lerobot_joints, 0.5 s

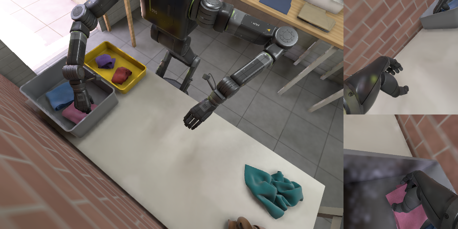R joints 66 19 -80 58 76 -46 -11, 598 -67 37, -5 -4 -100, 69 72 -7, 43, tips 15 7 124, 15 87 125, 6 43 74, -10 40 66, -21 39 59. L joints 94 105 -110 121 80 -27 1, 365 422 172, 19 -6 -98, -94 29 -20, 50, tips 15 -15 124, 21 -79 125, 4 -80 126, -13 -79 121, -27 -82 109. Torso joints 350. Base. Camera 706 493 892, -38 -20 -90, -60 80 7
{"right_j1.pos": 65.9, "right_j2.pos": 19.4, "right_j3.pos": -79.8, "right_j4.pos": 57.7, "right_j5.pos": 75.6, "right_j6.pos": -46.2, "right_j7.pos": -10.5, "right_grip.pos": 45, "right_thumb_x.pos": 14.7, "right_thumb_y.pos": 6.6, "right_thumb_z.pos": 124.5, "right_index_x.pos": 15.0, "right_index_y.pos": 86.8, "right_index_z.pos": 125.3, "right_middle_x.pos": 6.3, "right_middle_y.pos": 43.4, "right_middle_z.pos": 74.5, "right_ring_x.pos": -9.8, "right_ring_y.pos": 40.2, "right_ring_z.pos": 65.9, "right_little_x.pos": -21.2, "right_little_y.pos": 39.2, "right_little_z.pos": 59.3, "left_j1.pos": 94.0, "left_j2.pos": 104.5, "left_j3.pos": -110.5, "left_j4.pos": 120.7, "left_j5.pos": 79.7, "left_j6.pos": -27.4, "left_j7.pos": 0.9, "left_grip.pos": 52, "left_thumb_x.pos": 14.8, "left_thumb_y.pos": -14.9, "left_thumb_z.pos": 124.4, "left_index_x.pos": 21.3, "left_index_y.pos": -79.2, "left_index_z.pos": 125.3, "left_middle_x.pos": 4.2, "left_middle_y.pos": -79.6, "left_middle_z.pos": 125.6, "left_ring_x.pos": -12.8, "left_ring_y.pos": -79.5, "left_ring_z.pos": 121.5, "left_little_x.pos": -27.4, "left_little_y.pos": -81.8, "left_little_z.pos": 109.4, "t1.pos": 350.3, "forward.pos": 0.0, "left.pos": 0.0, "turn_left.pos": 0.0}

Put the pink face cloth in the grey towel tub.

{"right_j1.pos": 65.7, "right_j2.pos": 19.9, "right_j3.pos": -81.7, "right_j4.pos": 57.2, "right_j5.pos": 76.4, "right_j6.pos": -44.0, "right_j7.pos": -10.8, "right_grip.pos": 45, "right_thumb_x.pos": 14.6, "right_thumb_y.pos": 7.1, "right_thumb_z.pos": 124.4, "right_index_x.pos": 15.1, "right_index_y.pos": 86.7, "right_index_z.pos": 125.3, "right_middle_x.pos": 6.3, "right_middle_y.pos": 43.3, "right_middle_z.pos": 74.5, "right_ring_x.pos": -9.8, "right_ring_y.pos": 40.2, "right_ring_z.pos": 66.1, "right_little_x.pos": -21.0, "right_little_y.pos": 39.2, "right_little_z.pos": 58.8, "left_j1.pos": 94.0, "left_j2.pos": 104.4, "left_j3.pos": -110.6, "left_j4.pos": 120.6, "left_j5.pos": 79.6, "left_j6.pos": -27.2, "left_j7.pos": 1.0, "left_grip.pos": 52, "left_thumb_x.pos": 14.8, "left_thumb_y.pos": -15.0, "left_thumb_z.pos": 124.4, "left_index_x.pos": 21.3, "left_index_y.pos": -78.6, "left_index_z.pos": 125.3, "left_middle_x.pos": 4.2, "left_middle_y.pos": -79.7, "left_middle_z.pos": 125.6, "left_ring_x.pos": -12.7, "left_ring_y.pos": -78.9, "left_ring_z.pos": 121.5, "left_little_x.pos": -27.5, "left_little_y.pos": -81.1, "left_little_z.pos": 109.4, "t1.pos": 351.1, "forward.pos": 0.0, "left.pos": 0.2, "turn_left.pos": 0.0}
